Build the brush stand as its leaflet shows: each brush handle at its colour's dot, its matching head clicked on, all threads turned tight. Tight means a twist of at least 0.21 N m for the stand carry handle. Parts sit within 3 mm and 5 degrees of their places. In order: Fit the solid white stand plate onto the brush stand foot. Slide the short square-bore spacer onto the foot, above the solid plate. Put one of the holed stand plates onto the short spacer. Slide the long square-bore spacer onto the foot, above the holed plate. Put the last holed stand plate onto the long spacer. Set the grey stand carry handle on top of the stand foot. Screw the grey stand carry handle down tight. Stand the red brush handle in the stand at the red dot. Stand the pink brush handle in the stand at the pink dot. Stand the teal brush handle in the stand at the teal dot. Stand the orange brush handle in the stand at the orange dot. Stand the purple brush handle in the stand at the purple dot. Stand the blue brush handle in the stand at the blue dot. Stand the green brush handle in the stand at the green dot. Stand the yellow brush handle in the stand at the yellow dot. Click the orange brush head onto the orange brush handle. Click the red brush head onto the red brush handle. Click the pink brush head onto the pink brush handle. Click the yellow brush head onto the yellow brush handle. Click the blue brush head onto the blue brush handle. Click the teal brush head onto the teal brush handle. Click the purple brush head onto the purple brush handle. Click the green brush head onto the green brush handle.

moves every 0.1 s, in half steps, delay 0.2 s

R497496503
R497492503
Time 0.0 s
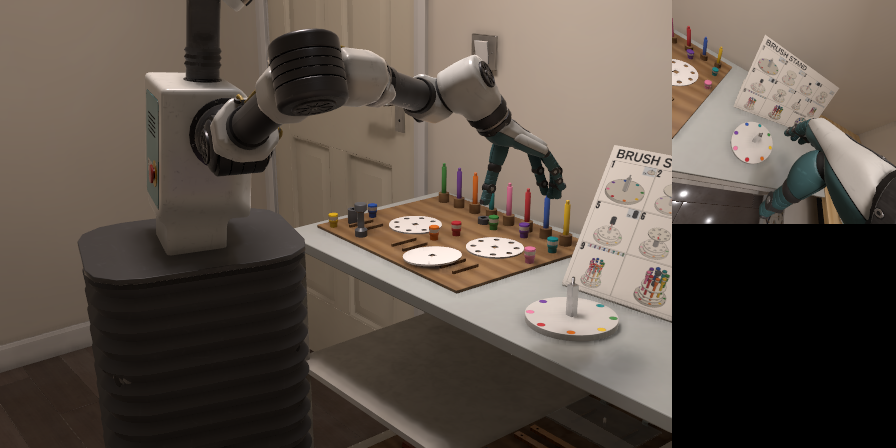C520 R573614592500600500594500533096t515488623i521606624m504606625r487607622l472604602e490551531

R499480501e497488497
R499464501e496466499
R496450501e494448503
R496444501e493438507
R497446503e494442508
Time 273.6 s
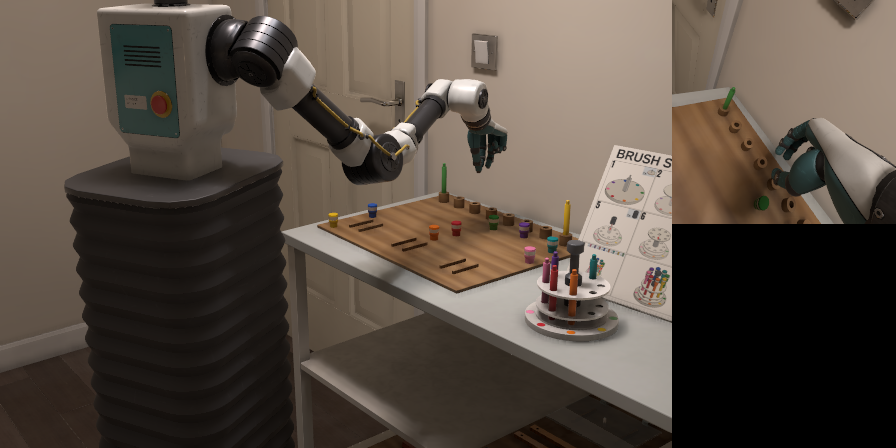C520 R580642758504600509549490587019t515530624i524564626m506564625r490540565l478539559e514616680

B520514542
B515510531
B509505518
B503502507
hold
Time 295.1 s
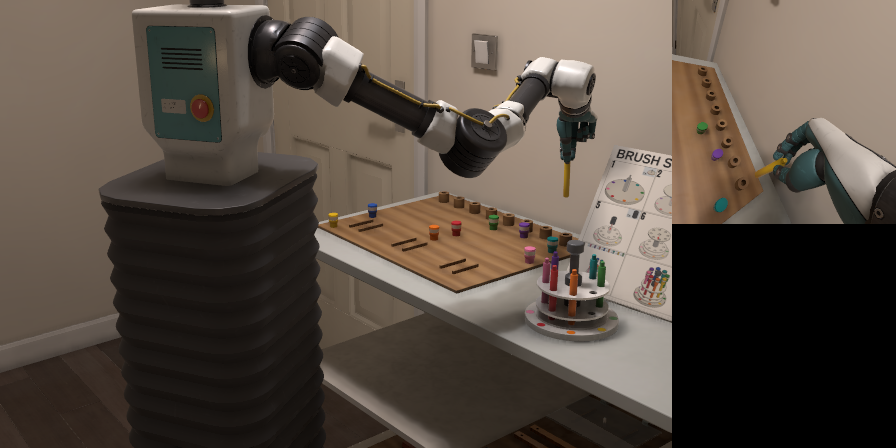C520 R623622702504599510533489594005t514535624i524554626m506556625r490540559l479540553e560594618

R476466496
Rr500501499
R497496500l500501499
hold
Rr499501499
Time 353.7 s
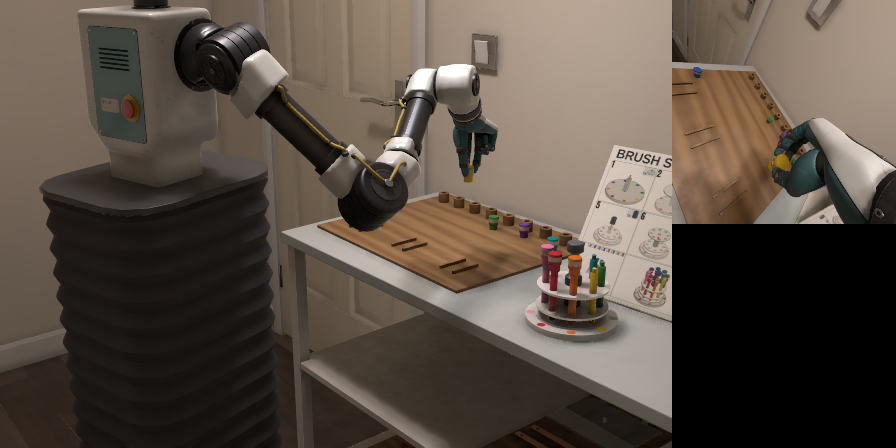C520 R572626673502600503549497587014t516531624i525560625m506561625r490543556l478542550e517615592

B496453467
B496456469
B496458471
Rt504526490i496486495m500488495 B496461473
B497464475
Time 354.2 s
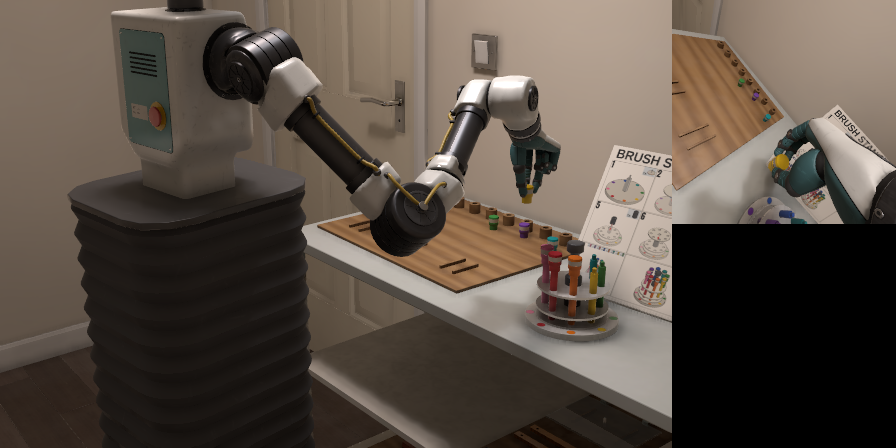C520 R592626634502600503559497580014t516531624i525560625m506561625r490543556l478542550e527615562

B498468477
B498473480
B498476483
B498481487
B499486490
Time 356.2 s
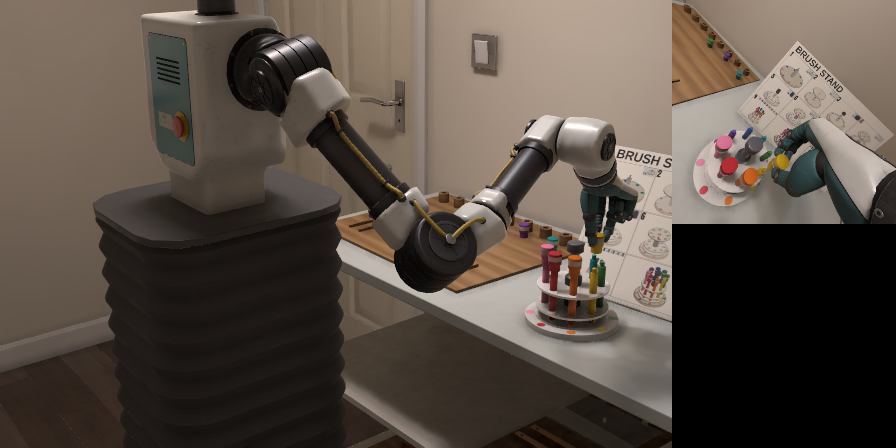C520 R610637596501600506565495576014t516531624i524560625m507561625r490543556l478542550e531617535

hold
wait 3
R499494504
hold
R499496501
hold
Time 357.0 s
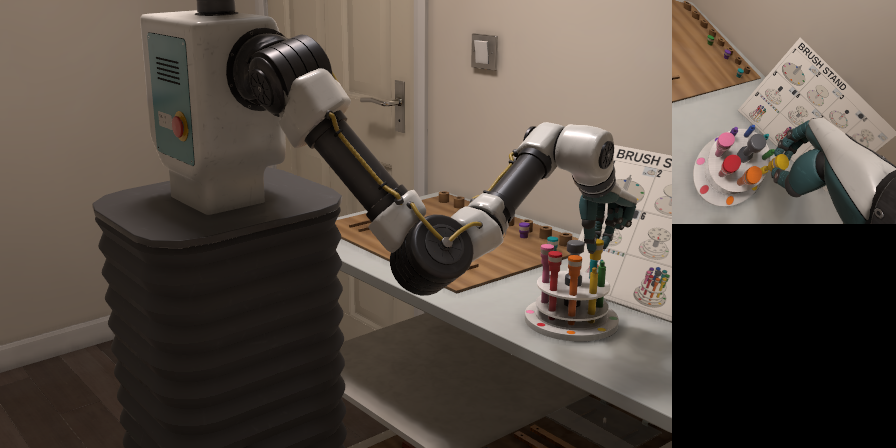C520 R610638597501600506565495576014t516531624i524560625m507561625r490543556l478542550e531617535

hold
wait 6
R497500503
R496506501
R497508500
R499508501
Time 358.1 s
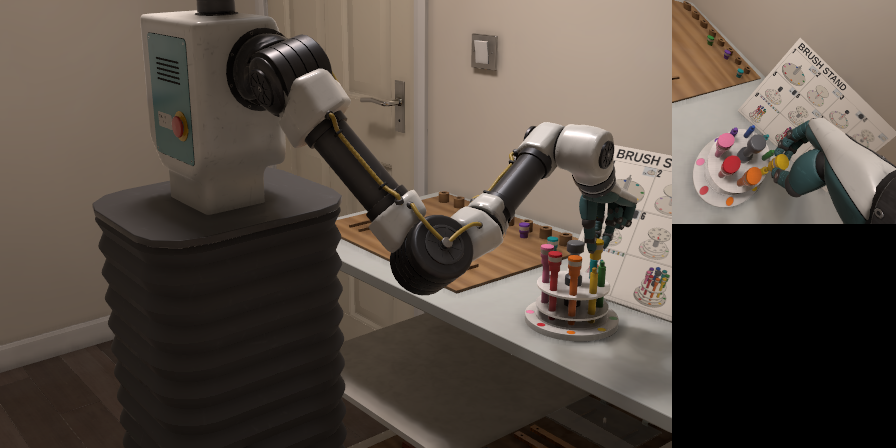C520 R610639597501600506565495576014t516531624i524560625m507561625r490543556l478542550e530618535

R499508501
R497508500
R497506500
R499506501
R499508501
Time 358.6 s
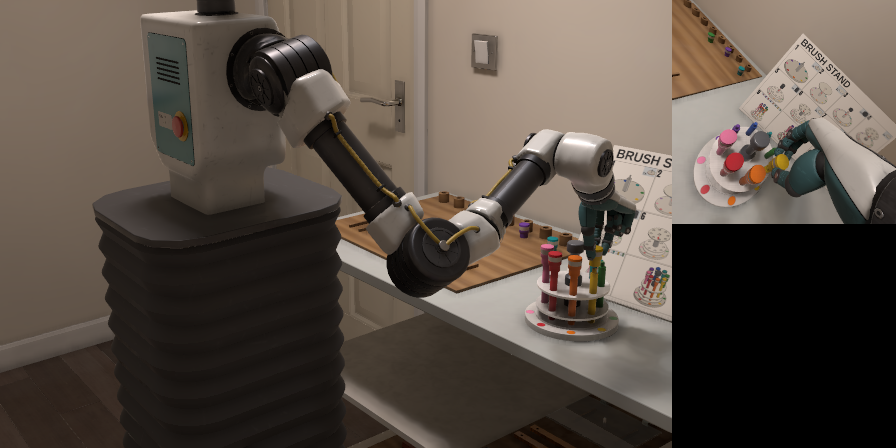C520 R610642597501600506565495576014t516531624i524560625m507561625r490543556l478542550e529619536

R497508503
R496508501
R497510500
hold
R499496501
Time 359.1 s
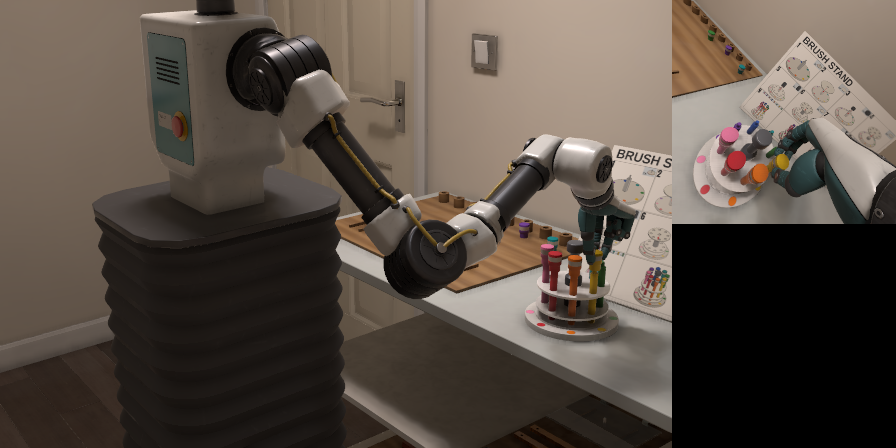C520 R610644597502600506565494576014t516531624i524560625m507561625r490543556l478542550e528619536

hold
hold
hold
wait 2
Rt503533485i496483493m499485493
Rt504535484i496482493
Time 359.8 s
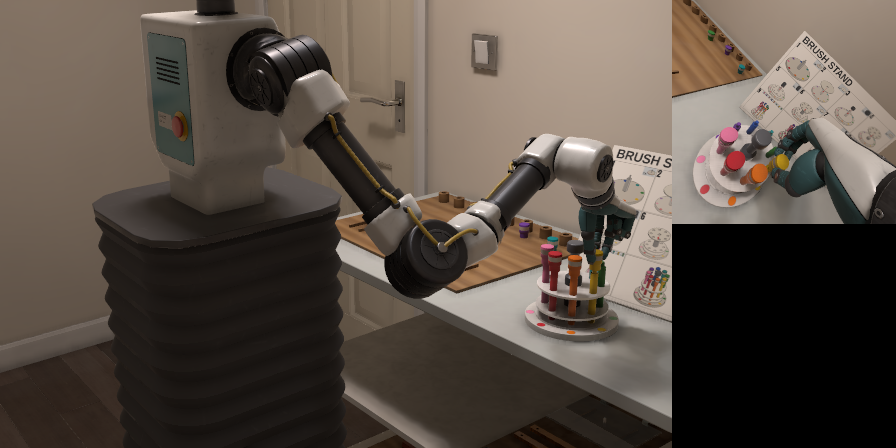C520 R610643597501600506565495576014t516531624i524560625m507561625r490543556l478542550e529619536

Rm498484493
R497500500i497482492
R497506500499500501500
R497514500
R496520499
R497526497499500504500
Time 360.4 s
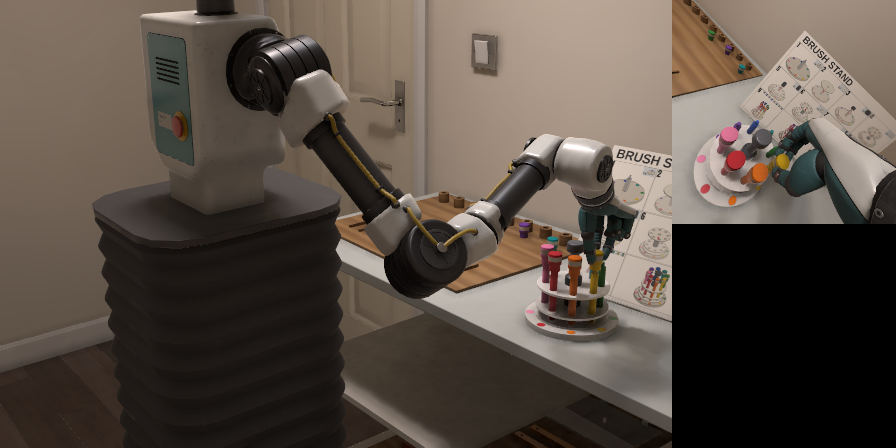C520 R610644597501600505565495576013t516532624i524560625m505560625r490543556l478542550e528619537

R497532497
R497536497i497482493m500484492
R496534496
R496532496497502506500
R497532497
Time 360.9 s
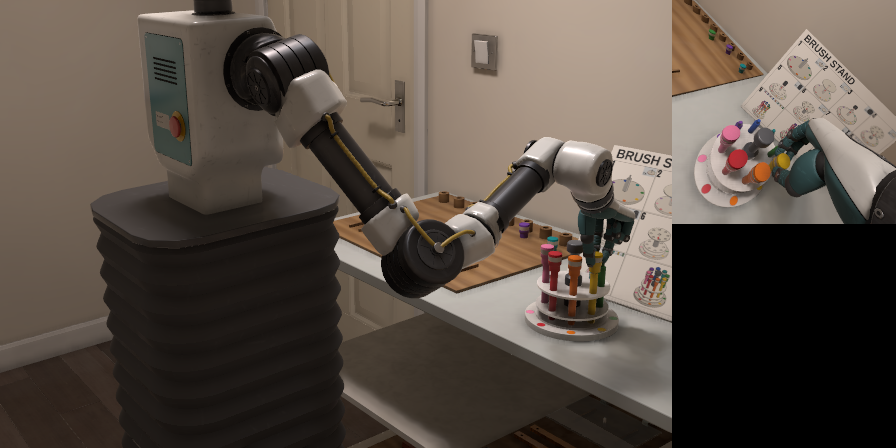C520 R609645597501600506565495576012t516533623i524560625m504560624r490543556l478542550e528620537

R499522499
R497510500499500501500
R499498501499500499500
R500496503
hold
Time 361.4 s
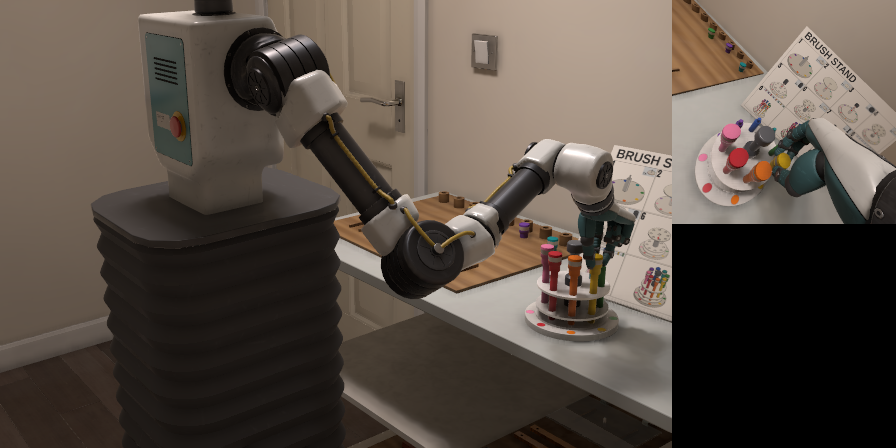C520 R609646597501600506565495576012t516533623i524561625m504560625r490543556l478542550e528620537

hold
hold
Rt501517494i498490497m501491496
Rt500499500i500499500m500499500
Rt500498500i500502500m500502500
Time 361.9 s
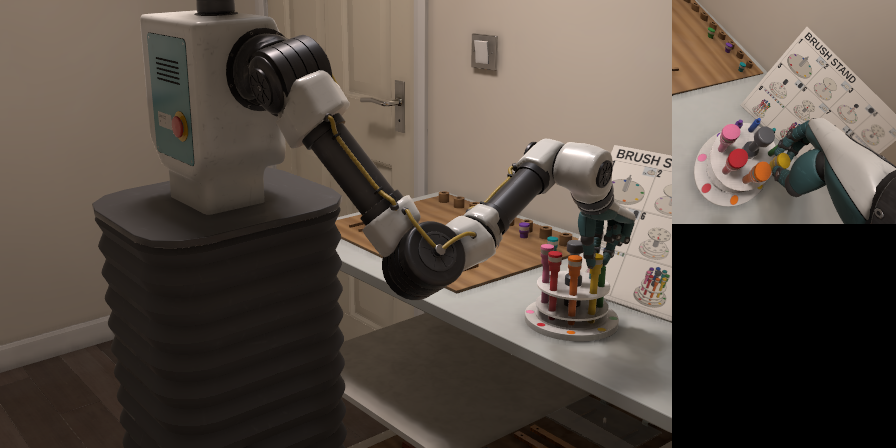C520 R610645597501600505565495576012t516533623i524561625m504560625r490543556l478542550e528620537

Rt500497500i500504500m499504500
Rt500496500i500506500m500506500r500499502l500499501
R497494500t499495501i499506500m502506500r500497503l501498505
R496474501i499503500m502503500r500498506l500499504
R496450504t499498501m502501500r500499504l501498504
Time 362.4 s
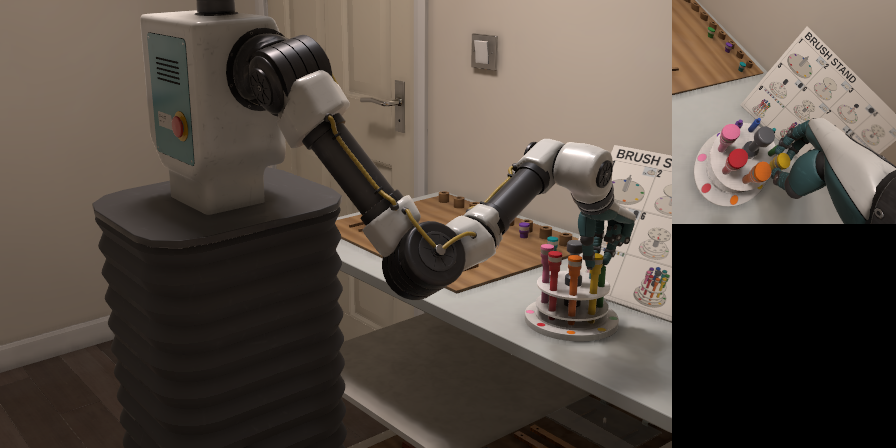C520 R610646597501600505565496576023t516528623i524566626m503566625r490542557l478541551e528620537

R490432516l500499504
R482432530499500499500r500500502l501499504
R474458545r500500502
R472490551496498499500r500500502
R480502534r500500502l500500501
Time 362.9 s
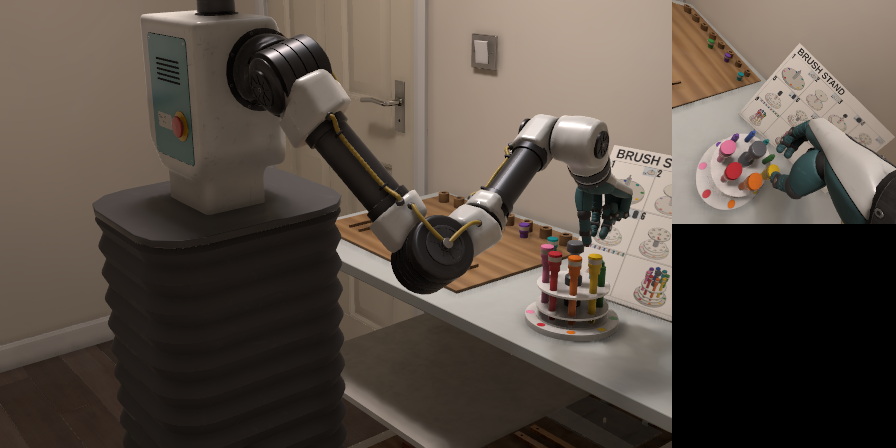C520 R607632601502600505565495576028t515525625i523568626m506568625r490540562l479539558e531620542

R493498513r500500502
Rr500500502
R499498499
hold
hold
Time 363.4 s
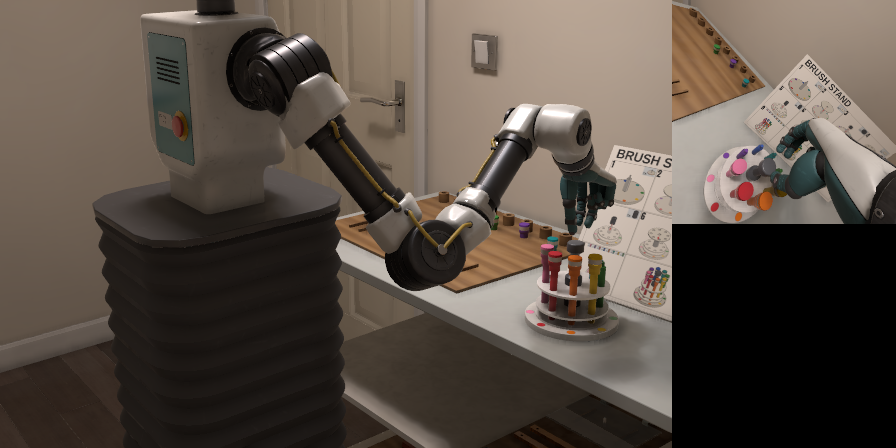C520 R604632606502600503565497576028t515525625i523568626m506568625r490540565l479539559e530623548

R497498503
R497498503
hold
R497498500
hold
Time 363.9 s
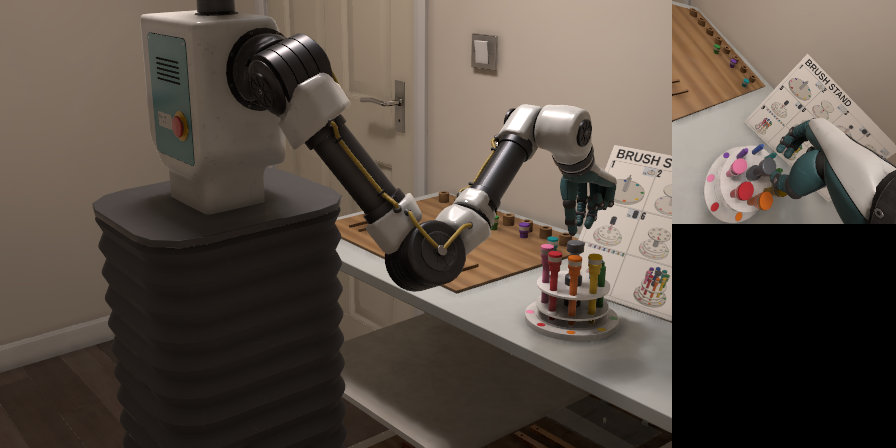C520 R604633607502600503565497576028t515525625i523568626m506568625r490540566l479539559e530623549

hold
B501502502
B502509507
B504518514
B507528521
B509537528
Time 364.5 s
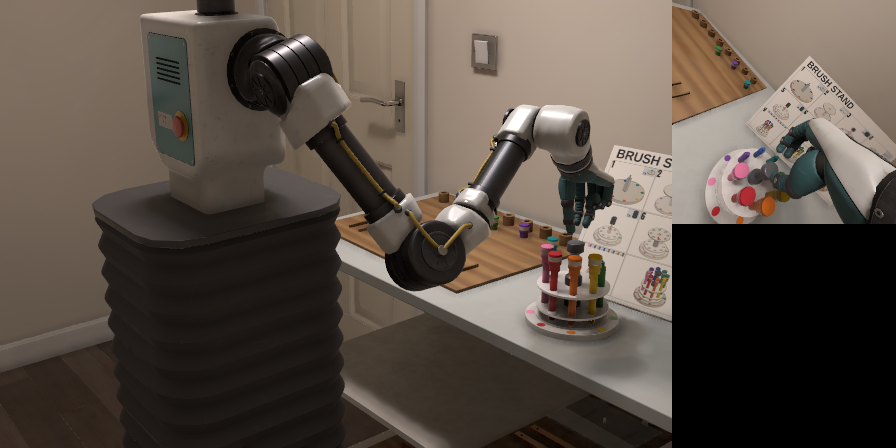C520 R603633612502600503563496578028t515525625i523568626m506568625r490540566l479539559e529623554

B511545534
B512551540
B513557544
B513561547
B514564549
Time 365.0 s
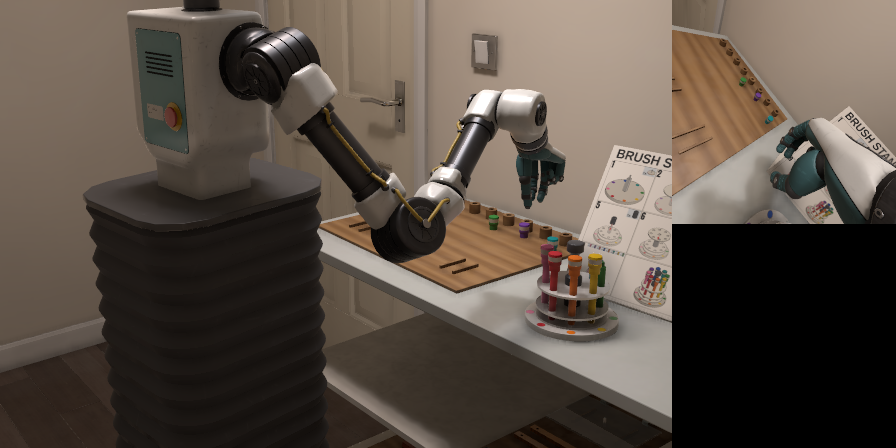C520 R589633658501600503552497586028t515525625i523568626m506568625r490540566l479539559e524623589

B514565551
B514565551
B514563549
B514561547
B513557544
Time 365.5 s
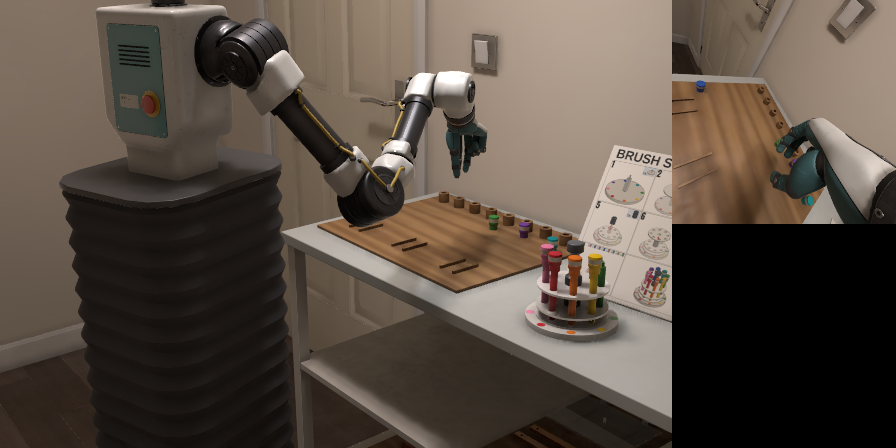C520 R560633716501600503534497594028t515525625i523568626m506568625r490540566l479539559e510623635

B511552540
B510545535
B509537529
B507527521
B504518514
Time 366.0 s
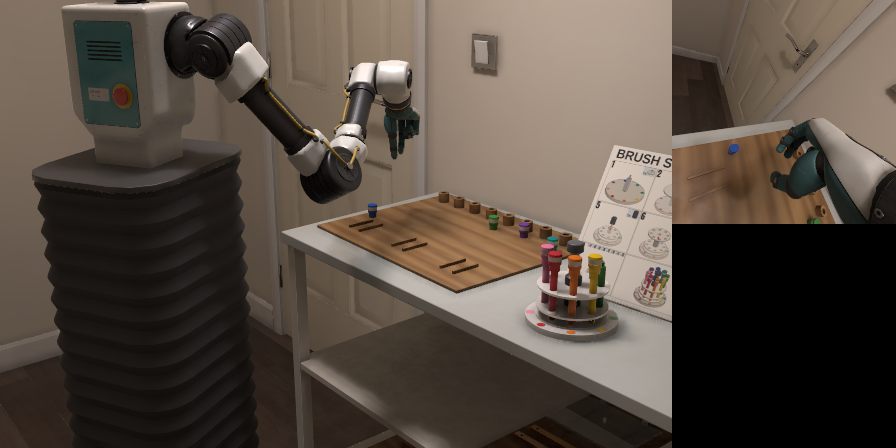C520 R530633755501600503520497598028t515525625i523568626m506568625r490540566l479539559e493623668

B502509507
hold
hold
hold
hold
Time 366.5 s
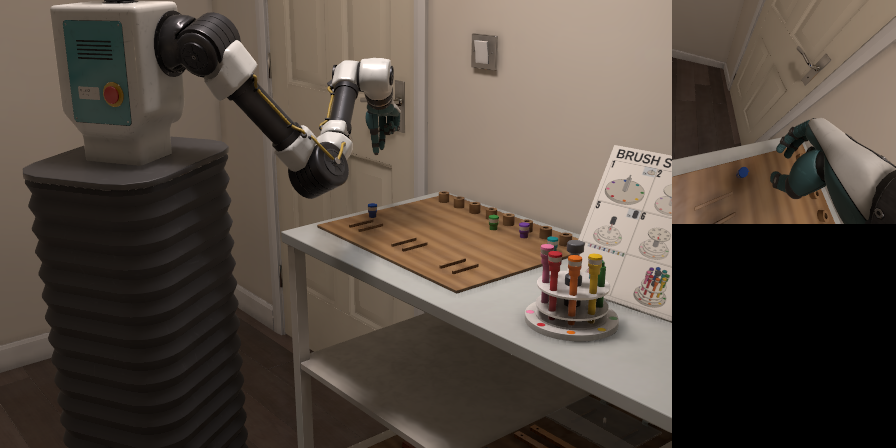C520 R525633762500600504518497598028t515525625i523568626m506568625r490540566l479539559e489623674

hold
hold
hold
hold
R497500500i500501500m500501500
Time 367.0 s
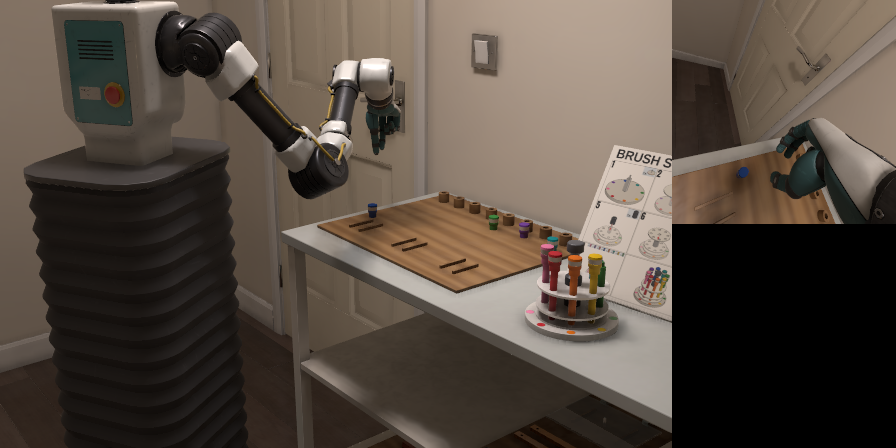C520 R524633762500600504518496598028t515525625i523568626m506568625r490540566l479539559e489623674

R487520504t500497500i500503500m500503500
R477546508
R479572507t500498500
R486590506
R492594503
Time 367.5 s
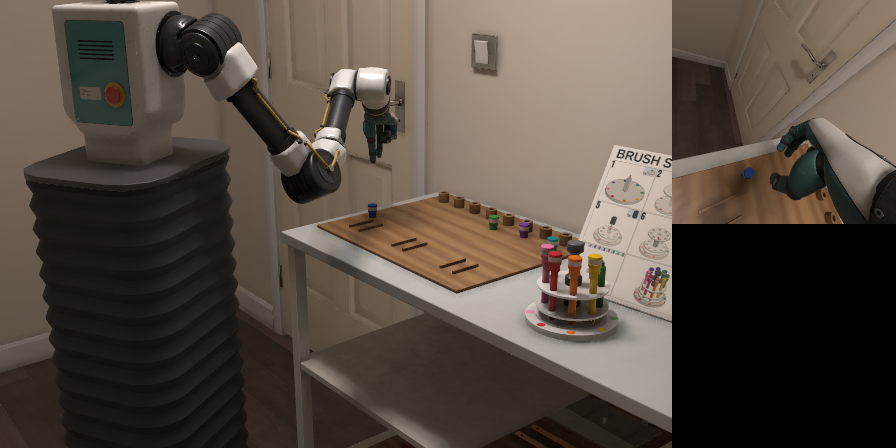C520 R521643763500600503518497598033t515523625i523571626m506571625r490540566l479539559e482627675

R496588499
R499568499
R497546500
R497520500
hold
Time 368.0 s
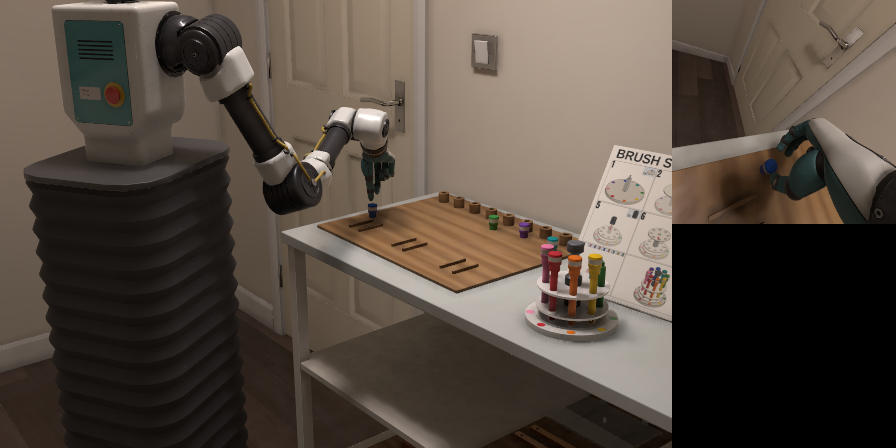C520 R521664764500600503518497598033t515523625i523571626m506571625r490540566l479539559e474632673

hold
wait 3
R500496500
hold
hold
hold
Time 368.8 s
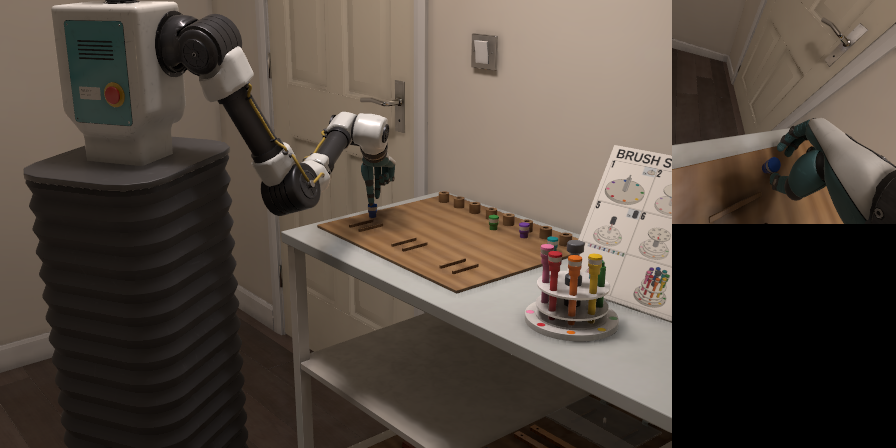C520 R521665763500600504518497598033t515523625i523571626m506571625r490540566l479539559e474632673

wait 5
R497510500500502497500
R497524500
R496528501
R497522503
R497510500
hold
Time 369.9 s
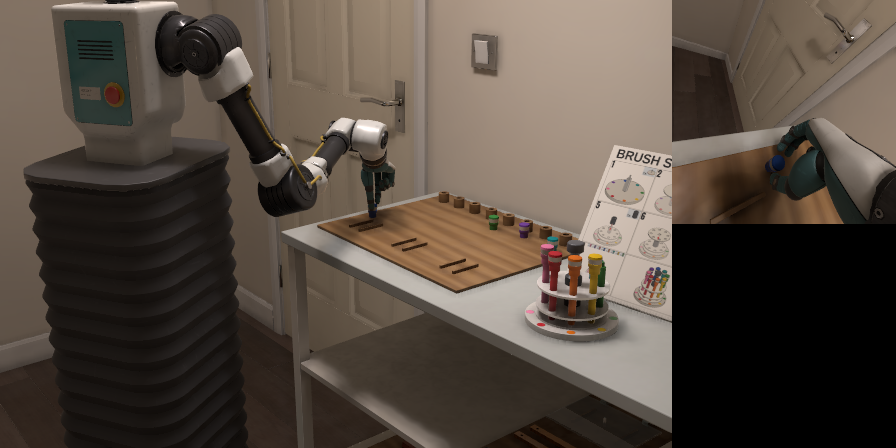C520 R521670764501600503518496598033t515523625i523571626m506571625r490540566l479539559e472633674

R499498499
hold
Rt500506500i500494500m500495500
hold
Rt500506500i500494500m500495500
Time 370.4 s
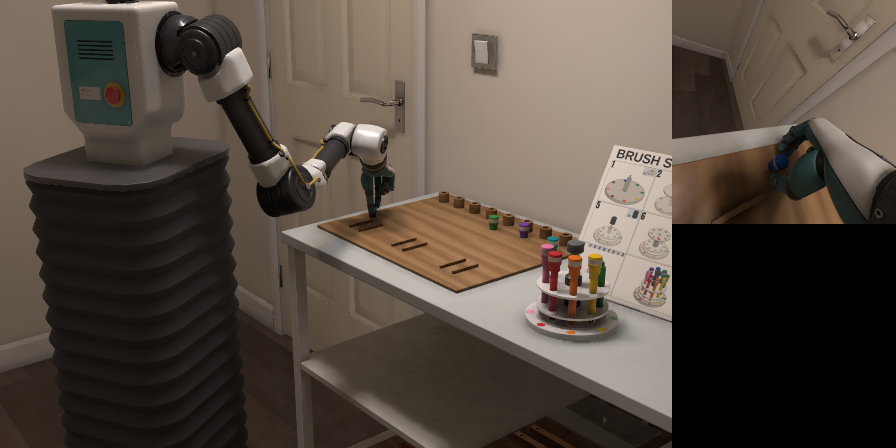C520 R521671764501600504519496598033t515523625i523571626m506571625r490540566l479539559e472633674

Rt500505500i500494500m500495500
Rt500505500i500494500m500495500
Rt500502500i500496500m500495500
Rm501500500
Rt501513496i499493498m500496498r500500499l500500499
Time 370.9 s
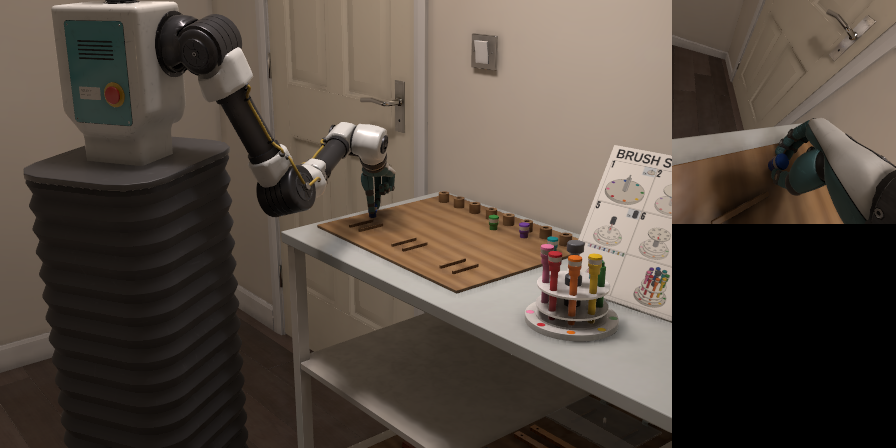C520 R521671764501600504519496598018t515530625i524563626m506563626r490540566l479539559e472633674

R497492500t503524492i498489496m500491496r500500497l501500498
R499474499t504530488i497485494m499487494l501500497
R504452496500502500500i497484494r500500497
R514444486500508500500m499487494r500500497l501500497
R523448477500512500500r500500497
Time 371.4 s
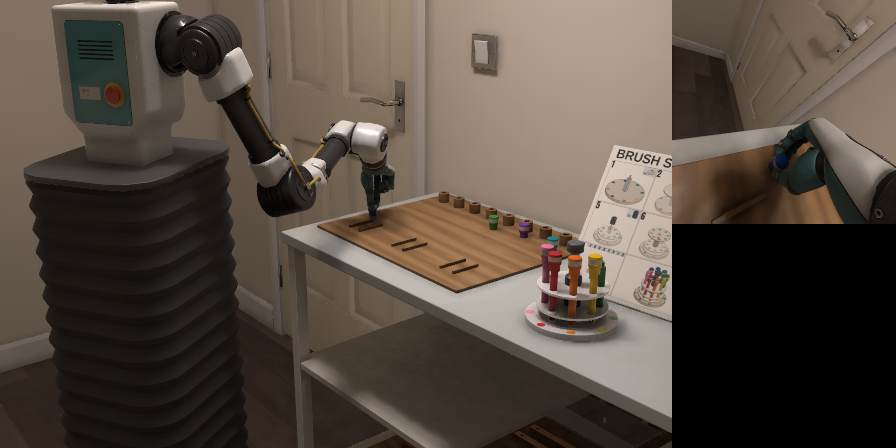C520 R521668764501600504519496598014t514532624i523562626m506562625r490540563l479539557e474632673

R516468482500508500500r500500497l500501498
Ri498483494r500500497l500500498
hold
Rr500501498l500501498
hold
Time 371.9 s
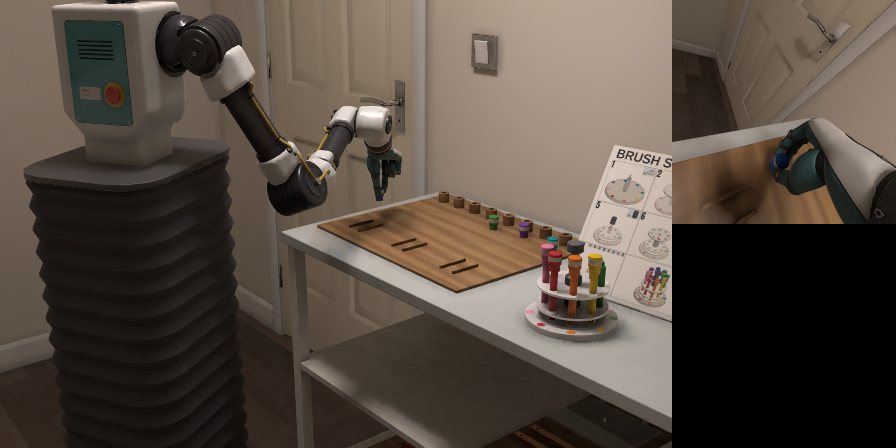C520 R525660760501600504525496597014t515533624i524561626m505561625r490540559l479539554e478630669

hold
Rr499501499l500501499 B500498498
B500494494
B499487488
Rr500501499l500501499 B498480481
